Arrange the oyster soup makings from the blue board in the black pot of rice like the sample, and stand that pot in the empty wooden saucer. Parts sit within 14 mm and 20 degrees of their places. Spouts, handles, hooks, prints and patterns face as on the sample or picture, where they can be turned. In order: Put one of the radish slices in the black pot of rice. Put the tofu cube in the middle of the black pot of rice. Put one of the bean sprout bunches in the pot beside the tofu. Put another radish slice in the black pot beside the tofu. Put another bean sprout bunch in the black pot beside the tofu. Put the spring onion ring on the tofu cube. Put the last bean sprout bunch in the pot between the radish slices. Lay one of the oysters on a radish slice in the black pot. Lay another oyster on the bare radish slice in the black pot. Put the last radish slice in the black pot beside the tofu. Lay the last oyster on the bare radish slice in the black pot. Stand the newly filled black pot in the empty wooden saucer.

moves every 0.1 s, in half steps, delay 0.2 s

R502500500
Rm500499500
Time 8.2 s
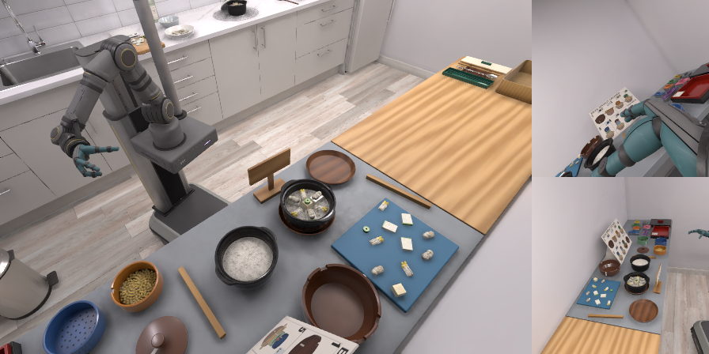C547 R387619391599507491491491401081t513490603i518589604m503590605e380583478

Ri498500500m500484499
Ri496500500m500463488
Ri496500500m501452468
Ri497500500m502463463
Rm502482472
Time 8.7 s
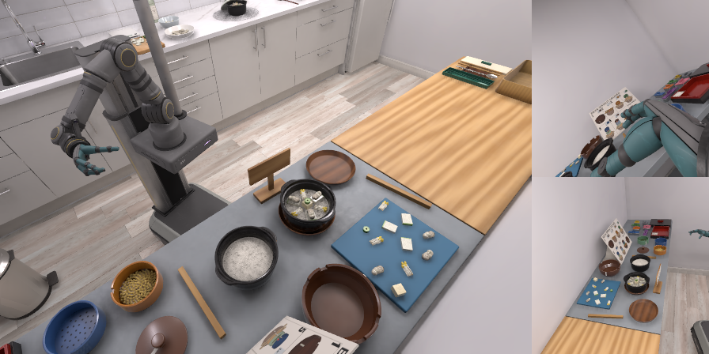C547 R387619391599507491491491401074t513490603i515589604m503564600e380583478

Rm501495487
Rm500498494
Rm500500495
R500496498
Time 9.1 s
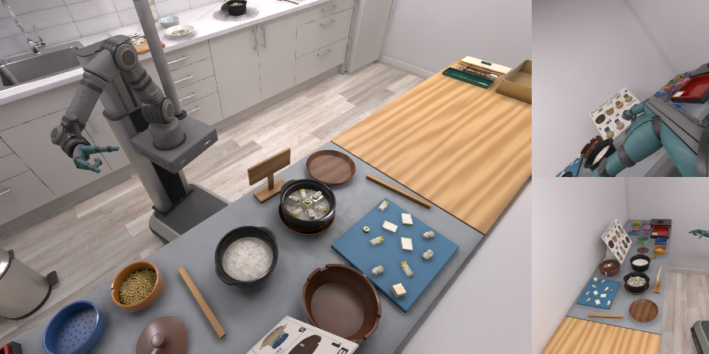C547 R387619391599507491491491401060t513490603i513589604m505536566e380583478

R500484498e500484500
R502468498e500466500
R502450500e500452502
R502438500e501446506
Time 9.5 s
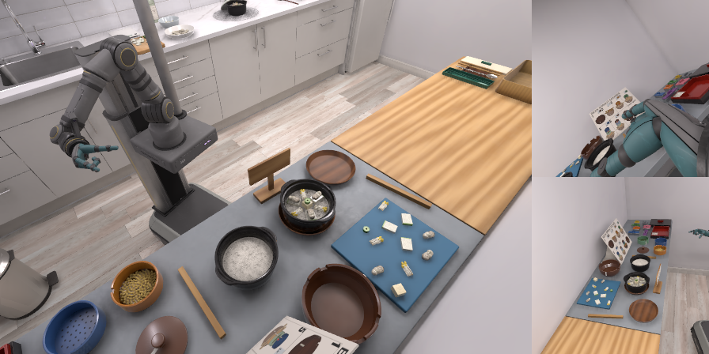C547 R387617390599507491491491401061t513489603i513589604m505537562e380582478

R502436500e501446506
R502442498e500448502
R502450498e500450498
R500450498e500450498
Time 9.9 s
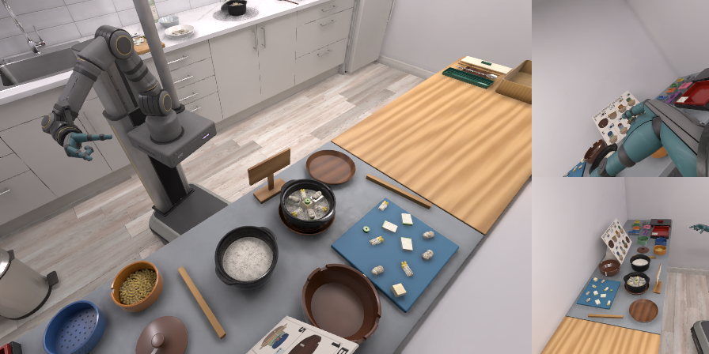C547 R387607391599507491491491401061t513489603i513589604m505537562e381574479

R502450500e500450500
R502450500e500450500
R502452500e500450500
R502458500e499450496
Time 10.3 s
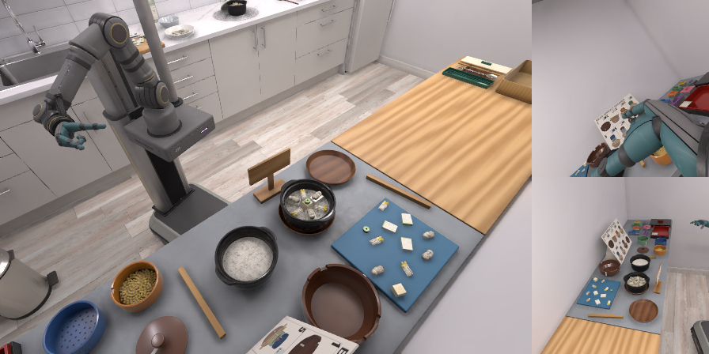C547 R387598390599507491491491401061t513489603i513589604m505537562e381565479

R500472498e499460492
hold
R502496498
hold
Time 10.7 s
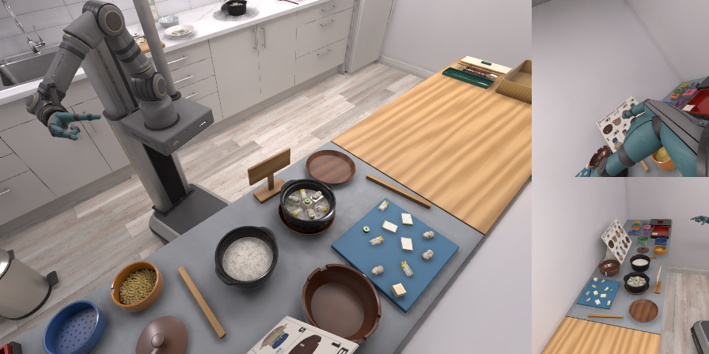C547 R387591391599507491491491401061t513489603i513589604m505537562e380556478

R502498500
hold
hold
B502501499
B508503496
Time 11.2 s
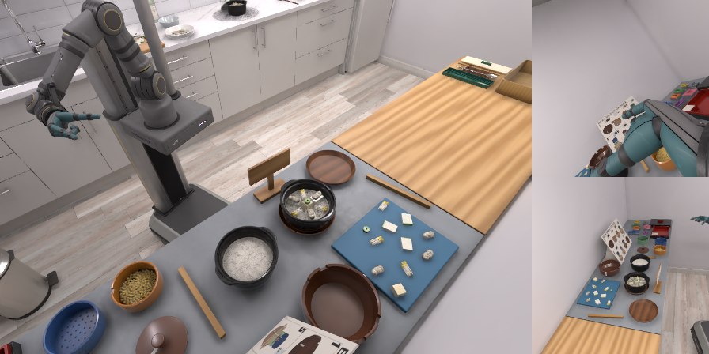C547 R387591390599507491491491401061t513489603i513589604m505537562e380555478

B517506493
B527510489
B536513485
B543515482
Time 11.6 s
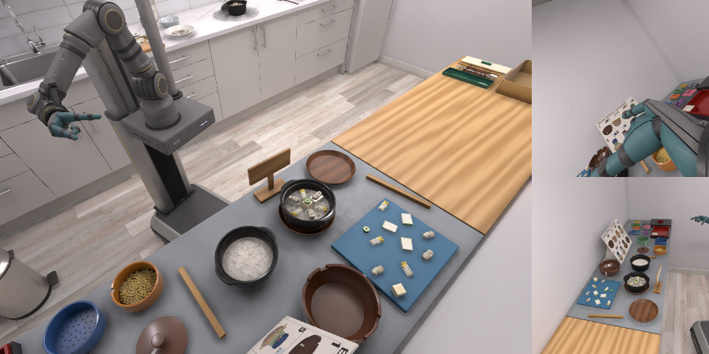C547 R389591390599507490490491401061t513489603i513589604m505537562e384555477

B550517479
B555520476
B560521474
B563522473
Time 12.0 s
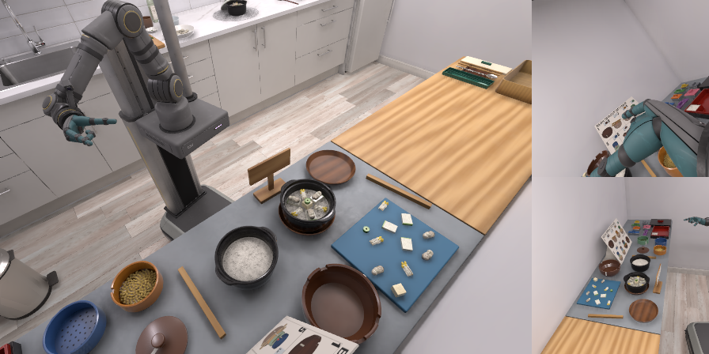C547 R401591383599507484485491402061t513489603i513589604m505537562e400555471

B565522473
B565523472
B565523472
B563522473
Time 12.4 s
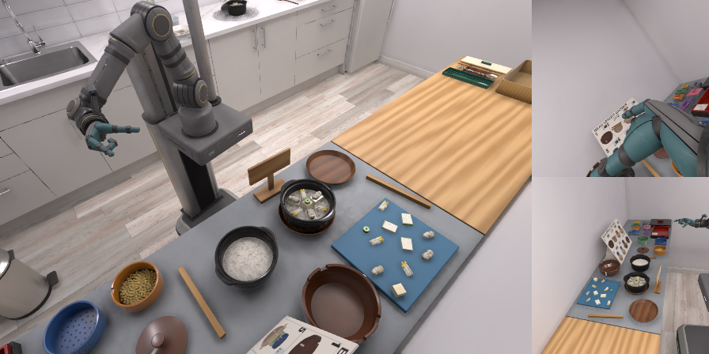C547 R419591373597507477477491403061t513489603i513589604m505537562e425555460

B559520475
B553519477
B547517480
B541514483
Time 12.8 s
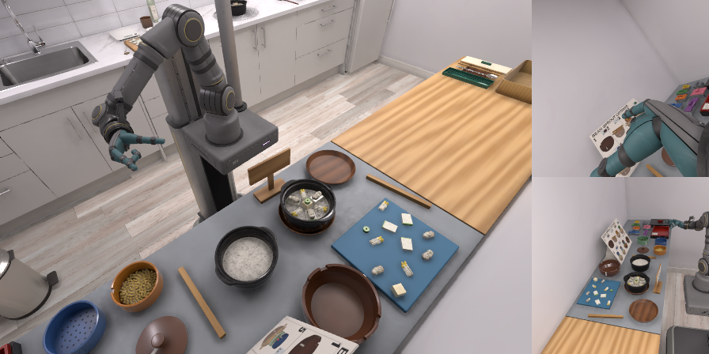C547 R434591362595507470470491405061t513489603i513589604m505537562e449555448

B533512486
B524509489
B515506493
hold
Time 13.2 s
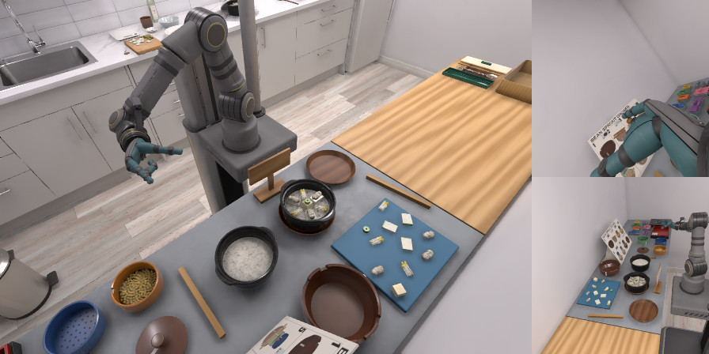C547 R447591352593507464465491407061t513489603i513589604m505537562e464555438

hold
hold
hold
hold
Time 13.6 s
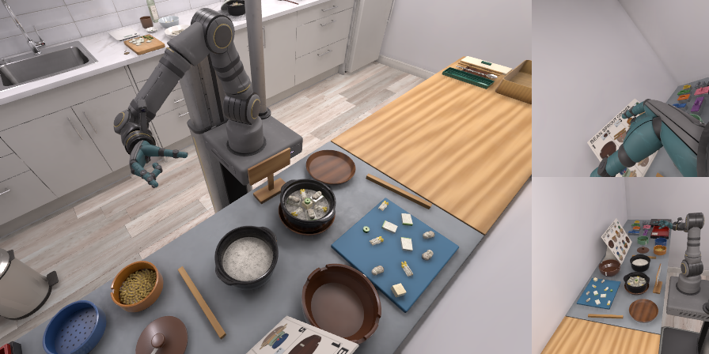C547 R449591350592507463463491407061t513489603i513589604m505537562e467555436

hold
R507504495502498502500
R521514487507494505500
R545530476513486510500
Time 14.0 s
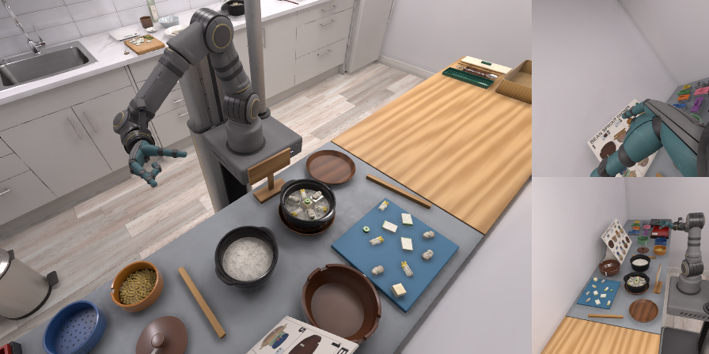C547 R448591350593507463463491407061t513489603i513589604m505537562e467555436

R572546465520478518500
R597564457525470525500
R623582456529462535500e520508463
R646598459530456545500e529510456
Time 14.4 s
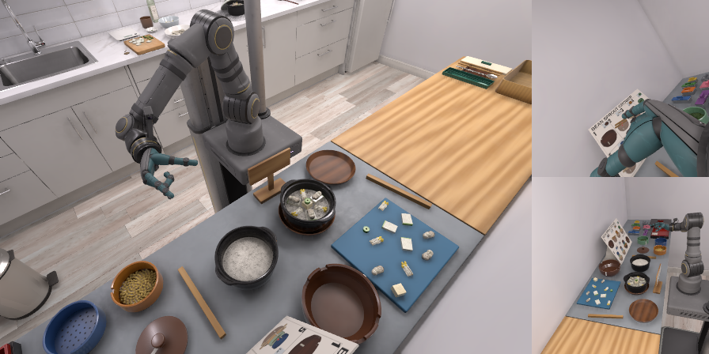C547 R455596347594514470470496405061t513489603i513589604m505537562e467556434

R663610465529450555500e539512455
R674616476524444565500e547514456
R682618487516438575500e559516458
R687614498504434580500e570518463
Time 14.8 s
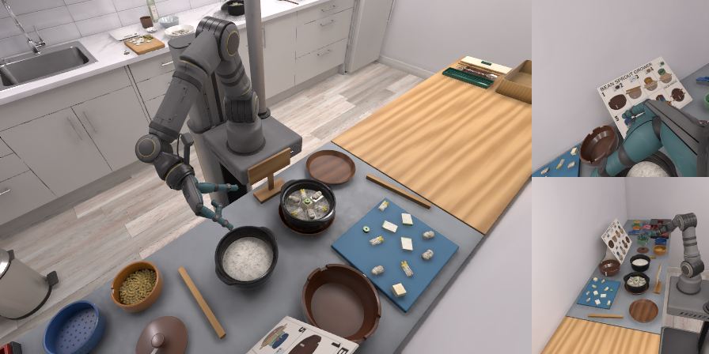C547 R482615341590544503499511401061t513489603i513589604m505537562e471557427

R688608506490430582500e581520470
R689596514478428581500e590522480
R692582520465424577500e598524492
R699566525454422568500
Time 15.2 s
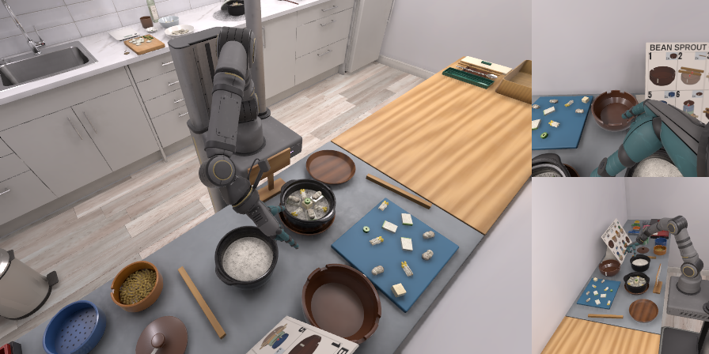C547 R513636341551579534531520407061t513489603i513589604m505537562e483561420

R706548534445420557500
R709532546439420546500
R709518560438422536500
R703506573439424524500
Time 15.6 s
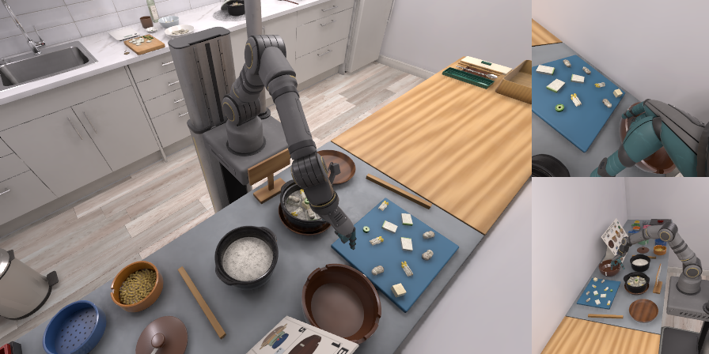C547 R546648345500598521564516425061t513489603i513589604m505537562e500565419

R692498584443430515500
R671492589451436508500
R644490588458446503500
R615490578468456500500
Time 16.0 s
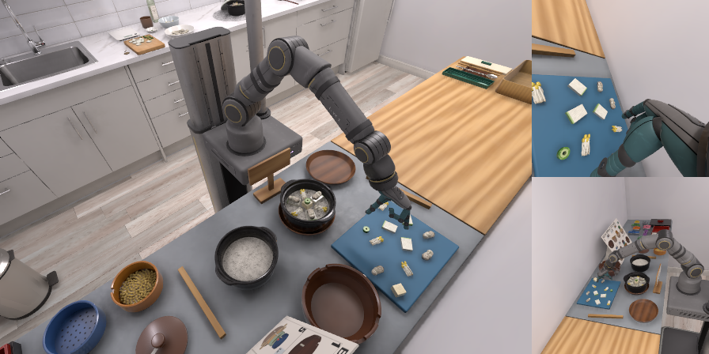C547 R580650356484597481590506456061t513489603i513589604m505537562e514569426

R583492562478468499500
R549494538488480498500
R522496517
hold
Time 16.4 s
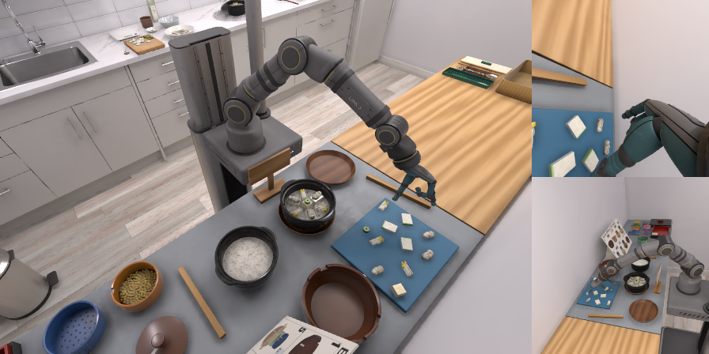C547 R599648368490592461598501478061t513489603i513589604m505537562e521572434

hold
R498500500500500500500
hold
R498502498t500503501i500497501
R498518498t500509501i500492501
R498538498t500511501i500489501
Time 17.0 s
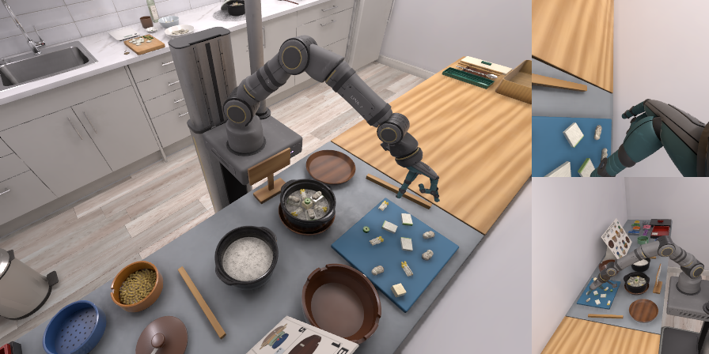C547 R602648370492591459598500482061t513489603i513589604m505537562e522572435

R500564498t500512500i500488500
R502578498t500511500i500488500
R503580496t500512500i500488500
R505568495t500506500i500494500
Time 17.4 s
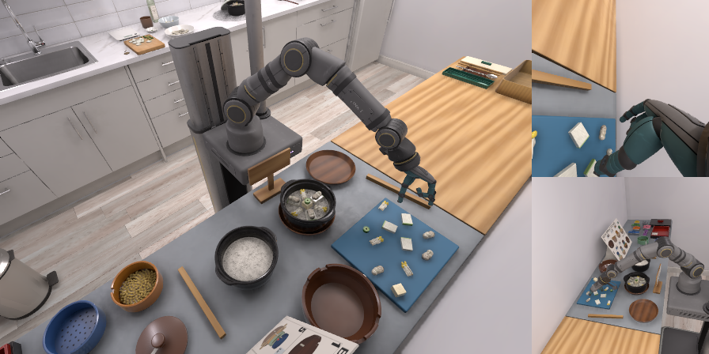C547 R602653370492591459598500482044t513500605i513577605m505537562e523574434

R504542498t501515499i501486499m500500498
Rt500503500i500498500m500500501
Rt500503500i500495500m500500501
Rt500497500i499504500m500500501
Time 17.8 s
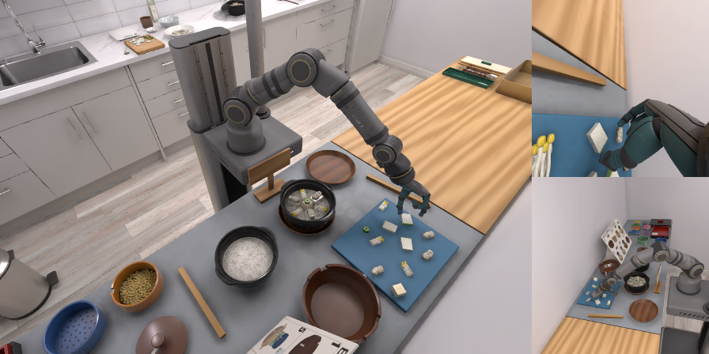C547 R603666370492591459598500482027t513511604i513566605m505537562e527580431

Rt500498500i499503500
hold
hold
R498498498
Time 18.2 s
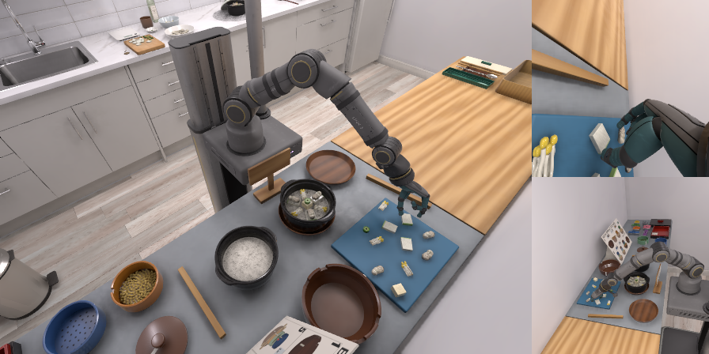C547 R603666370492591459598500482025t513513604i513565605m505537562e527580431

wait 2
R498500498
R498514498
R498528496
R499534496
R498530498
R498518498
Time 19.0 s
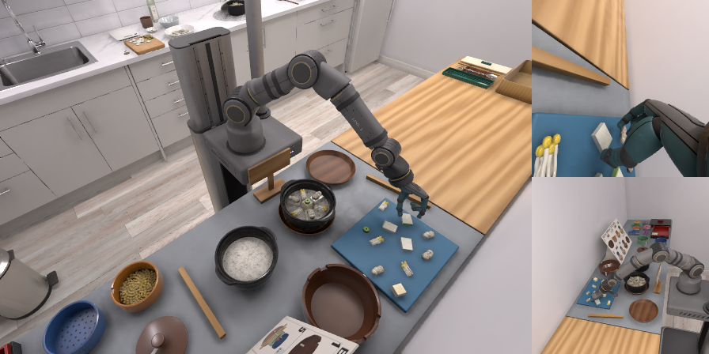C547 R603668370492591459598500482025t513513604i513566605m505537562e528581430

hold
hold
R500500498t500503500i500497500
R500498498t500505500i500495500
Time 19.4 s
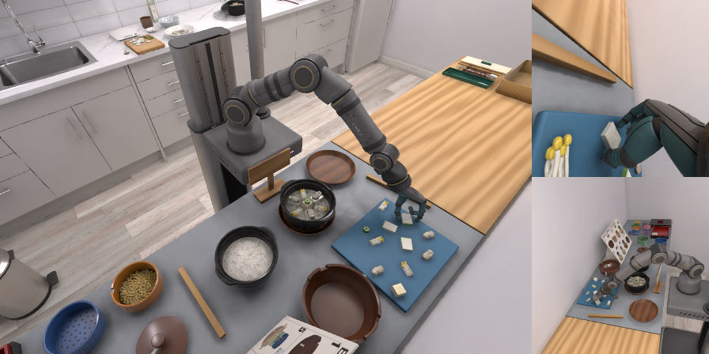C547 R603672369492591458598500482025t513513604i513566605m505537562e529583430

hold
Rt500505500i500495500
Rt500504500i500496500
R498498500t500504500i500496500
Rt500504500i500496500
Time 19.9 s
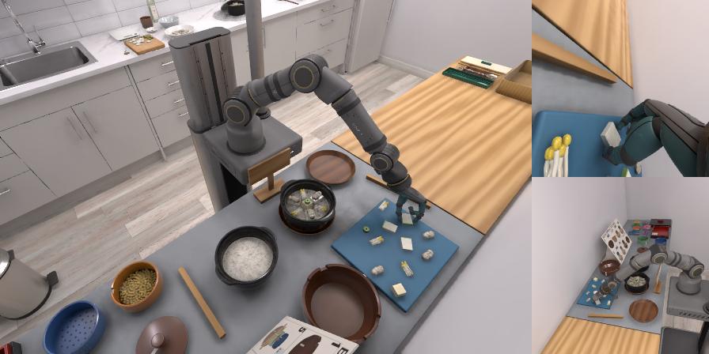C547 R603672369492591459598500482020t512517604i513561605m505537562e529583430

R498494500t500504500i500496500
R498480498t500501500i500499500
R492462497500498500500t500503499i500497499m500500499
R468446488500494500500m500500498
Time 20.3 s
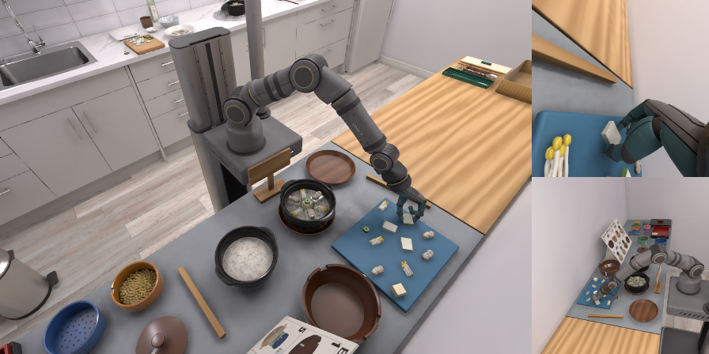C547 R603672369492591459598500482014t512520605i513558605m505537562e529583430

R439440478500488500500t501504499i501495499m500500497
R407450467500480500500
R388464462500472500500m500500498
R380474461500468500500t500504500
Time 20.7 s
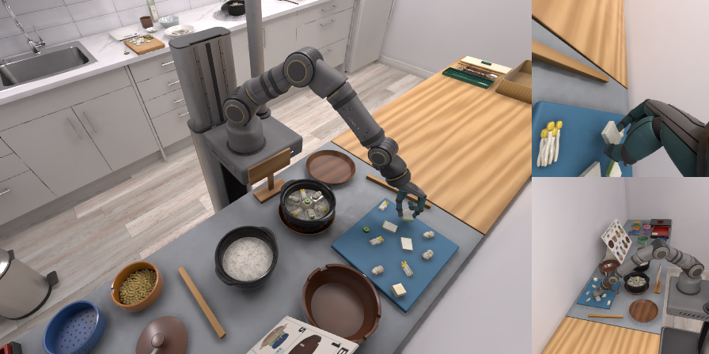C547 R598664368494591458599500485014t513521604i513557605m505537561e523577428

R380478459500466500500
R380478459500466500500
R378480457502466500500
R375480455502466500500
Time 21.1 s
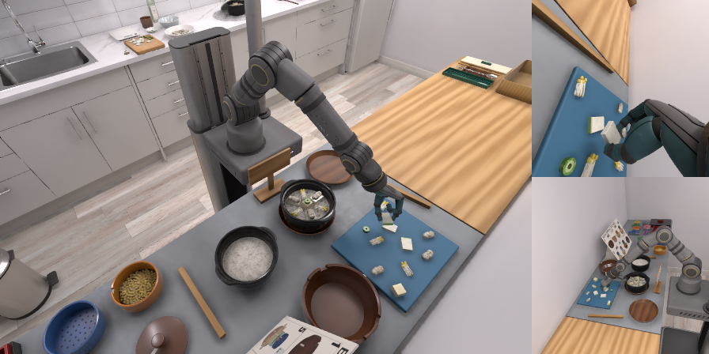C547 R579659362500591458600500502014t513521605i513557605m505537559e499569413

R373480456502466498500
R373480456500466498500
R373482456500466498500
R373482456500466500500
